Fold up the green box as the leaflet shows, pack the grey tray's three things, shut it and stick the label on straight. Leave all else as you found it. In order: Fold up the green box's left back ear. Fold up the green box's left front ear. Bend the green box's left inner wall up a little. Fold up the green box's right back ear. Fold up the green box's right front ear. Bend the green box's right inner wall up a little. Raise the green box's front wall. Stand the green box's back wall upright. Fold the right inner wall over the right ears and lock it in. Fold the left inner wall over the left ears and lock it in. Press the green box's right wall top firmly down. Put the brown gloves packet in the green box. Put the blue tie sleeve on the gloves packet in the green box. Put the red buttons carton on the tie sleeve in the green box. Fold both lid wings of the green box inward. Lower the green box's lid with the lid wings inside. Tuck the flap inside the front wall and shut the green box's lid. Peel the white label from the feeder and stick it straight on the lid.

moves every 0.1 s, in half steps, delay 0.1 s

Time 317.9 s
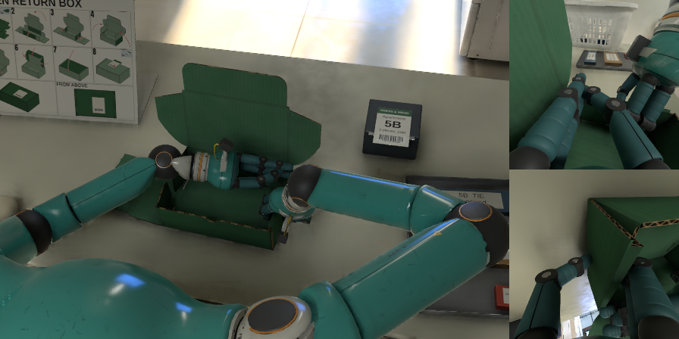C549 R499759443479588542406469517005t500490642i512512646m488512646e568686375 L500742455598518493493501400000t500483641i512480657m488481657e377740422

Lt500480483
L497524501t500481484m500508498
Lm500509498
Lt500481482m500510498
Lt500480481m500511498
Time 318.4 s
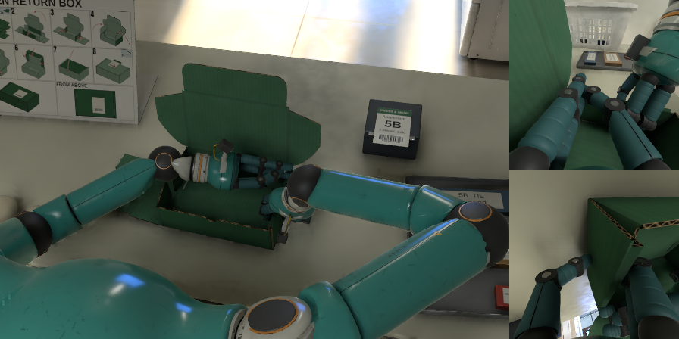C549 R499759443479588542406469517005t500490642i512512646m488512646e568686375 L500743455598517493493502400000t500482641i512479657m488482657e377741422

Lt500482484
Lt500484485m500512498
Lt500481483m500513498
L497516501t500482484m500512498
L497510501m500511498
L497502501m500510498
L497496501m500508498
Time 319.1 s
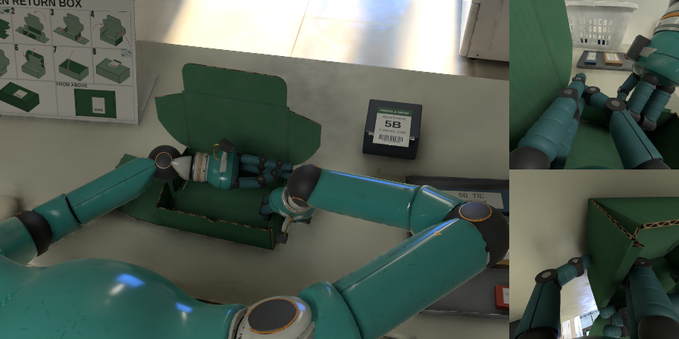C549 R499759443478588542406469517005t500490642i512512646m488512646e568686375 L499742455598518493493501400000t500482641i512480657m488482657e377740422

L497496501m500505499
L495500502m500504500
L495506502t500482485
L497512501
